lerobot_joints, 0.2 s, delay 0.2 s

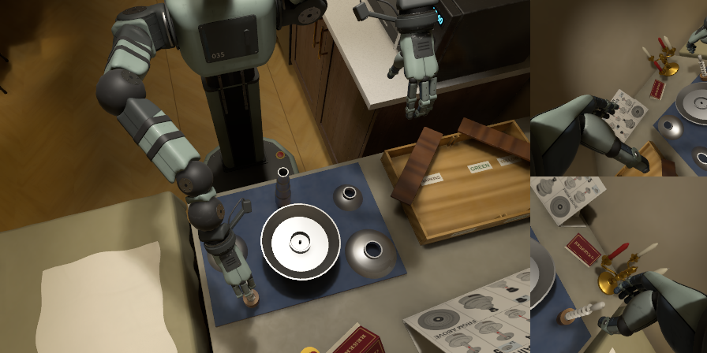R joints 112 10 45 62 33 -11 -40, 684 -99 268, 0 0 -100, 97 26 0, 43, tips 13 12 104, 18 67 105, 3 68 105, -10 68 102. L joints 167 -15 -41 94 -51 -36 15, 499 273 561, 0 0 -100, -100 0 0, 81, tips 13 10 103, 18 -89 104, 3 -89 105, -11 -90 102. Torso joints 819. Base. Camera 900 -66 1113, -47 8 -88, 23 97 -4
{"right_j1.pos": 111.7, "right_j2.pos": 10.1, "right_j3.pos": 44.9, "right_j4.pos": 62.2, "right_j5.pos": 33.1, "right_j6.pos": -10.8, "right_j7.pos": -39.6, "right_grip.pos": 54, "right_thumb_x.pos": 12.7, "right_thumb_y.pos": 11.6, "right_thumb_z.pos": 104.3, "right_index_x.pos": 17.6, "right_index_y.pos": 67.3, "right_index_z.pos": 105.3, "right_middle_x.pos": 3.4, "right_middle_y.pos": 67.6, "right_middle_z.pos": 104.9, "right_ring_x.pos": -10.4, "right_ring_y.pos": 68.3, "right_ring_z.pos": 102.3, "left_j1.pos": 167.3, "left_j2.pos": -14.7, "left_j3.pos": -41.3, "left_j4.pos": 94.4, "left_j5.pos": -50.7, "left_j6.pos": -36.0, "left_j7.pos": 14.6, "left_grip.pos": 100, "left_thumb_x.pos": 12.6, "left_thumb_y.pos": 10.3, "left_thumb_z.pos": 103.3, "left_index_x.pos": 17.7, "left_index_y.pos": -89.0, "left_index_z.pos": 104.3, "left_middle_x.pos": 3.4, "left_middle_y.pos": -89.5, "left_middle_z.pos": 105.3, "left_ring_x.pos": -10.5, "left_ring_y.pos": -90.1, "left_ring_z.pos": 102.1, "t1.pos": 819.4, "forward.pos": 0.0, "left.pos": 0.0, "turn_left.pos": 0.0}

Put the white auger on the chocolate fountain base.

{"right_j1.pos": 108.9, "right_j2.pos": 9.2, "right_j3.pos": 44.2, "right_j4.pos": 60.0, "right_j5.pos": 31.5, "right_j6.pos": -10.3, "right_j7.pos": -39.8, "right_grip.pos": 36, "right_thumb_x.pos": 13.7, "right_thumb_y.pos": 24.6, "right_thumb_z.pos": 103.3, "right_index_x.pos": 17.6, "right_index_y.pos": 59.9, "right_index_z.pos": 105.3, "right_middle_x.pos": 3.4, "right_middle_y.pos": 64.4, "right_middle_z.pos": 104.9, "right_ring_x.pos": -10.4, "right_ring_y.pos": 66.3, "right_ring_z.pos": 102.3, "left_j1.pos": 167.3, "left_j2.pos": -14.6, "left_j3.pos": -41.3, "left_j4.pos": 94.3, "left_j5.pos": -50.7, "left_j6.pos": -36.0, "left_j7.pos": 14.6, "left_grip.pos": 100, "left_thumb_x.pos": 12.6, "left_thumb_y.pos": 10.3, "left_thumb_z.pos": 103.3, "left_index_x.pos": 17.7, "left_index_y.pos": -89.0, "left_index_z.pos": 104.3, "left_middle_x.pos": 3.4, "left_middle_y.pos": -89.5, "left_middle_z.pos": 105.3, "left_ring_x.pos": -10.5, "left_ring_y.pos": -90.1, "left_ring_z.pos": 102.1, "t1.pos": 819.4, "forward.pos": 0.1, "left.pos": 0.0, "turn_left.pos": 0.0}
